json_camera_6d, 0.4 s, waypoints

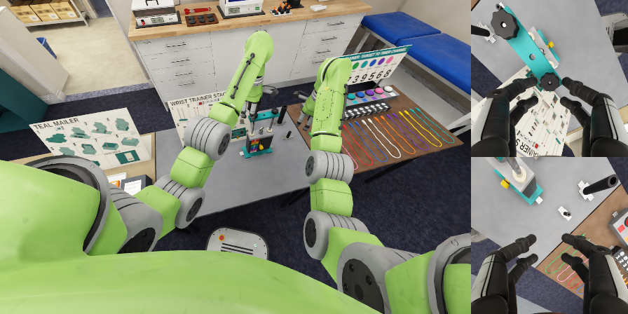R 314 -163 722, 2 40 92, 50 -80 34, 40, tips 19 -28 147, 18 28 147, -18 28 147, -18 -28 146. L 67 -193 683, 0 50 87, -38 80 -46, 38, tips 19 27 146, 18 -27 146, -18 -27 146, -18 26 146. Base. Camera 808, 0 -50 -87
{"right": {"position": [0.314, -0.163, 0.722], "rotation": [-0.867, -0.449, 0.217, 0.498, -0.799, 0.336], "gripper": 0.040, "thumb": [0.019, -0.028, 0.147], "index": [0.018, 0.028, 0.147], "middle": [-0.018, 0.028, 0.147], "ring": [-0.018, -0.028, 0.146]}, "left": {"position": [0.067, -0.193, 0.683], "rotation": [0.924, 0.330, -0.193, -0.383, 0.801, -0.461], "gripper": 0.038, "thumb": [0.019, 0.027, 0.146], "index": [0.018, -0.027, 0.146], "middle": [-0.018, -0.027, 0.146], "ring": [-0.018, 0.026, 0.146]}, "base": [0.000, 0.000, 0.000]}

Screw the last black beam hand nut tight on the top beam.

{"right": {"position": [0.314, -0.163, 0.722], "rotation": [-0.867, -0.449, 0.218, 0.498, -0.799, 0.335], "gripper": 0.039, "thumb": [0.018, -0.029, 0.146], "index": [0.018, 0.027, 0.147], "middle": [-0.018, 0.028, 0.146], "ring": [-0.018, -0.028, 0.146]}, "left": {"position": [0.067, -0.193, 0.683], "rotation": [0.922, 0.335, -0.195, -0.387, 0.800, -0.459], "gripper": 0.012, "thumb": [0.019, 0.013, 0.146], "index": [0.018, -0.014, 0.146], "middle": [-0.018, -0.013, 0.146], "ring": [-0.018, 0.013, 0.146]}, "base": [0.000, 0.000, 0.001]}
